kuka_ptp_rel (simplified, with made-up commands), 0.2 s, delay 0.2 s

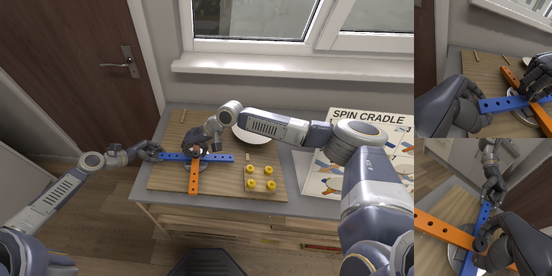R joints 22 78 -94 81 95 -51 -28, 481 46 72, 0 -1 -100, 14 99 -1, 36, tips 15 21 125, 24 72 125, 6 72 125, -10 40 66, -21 39 59. L joints 83 55 -102 92 107 -36 2, 485 187 49, -2 -80 -60, -100 3 0, 13, tips 16 -27 124, 16 -66 125, 6 -45 63, -10 -43 56, -22 -42 51. Torso joints 607. Base. Head 0 50. Camera 111 1 604, 65 0 -76, 0 -100 0

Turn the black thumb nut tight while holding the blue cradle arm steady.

R: PTP_REL {A1 -8.38, A2 0.63, A3 4.04, A4 -13.73, A5 5.27, A6 -15.08, A7 -24.74}
R: GRIP(33.2)
R: SET_thumb({thumb_x 0.1, thumb_y 2.9, thumb_z 0.0})
R: SET_index({index_x 0.0, index_y -1.0, index_z 0.0})
R: SET_middle({middle_x 0.0, middle_y -3.0, middle_z 0.0})
L: PTP_REL {A1 0.03, A2 -0.05, A3 -0.02, A4 -0.03, A5 -0.01, A6 -0.01, A7 -0.06}
L: GRIP(0.0)
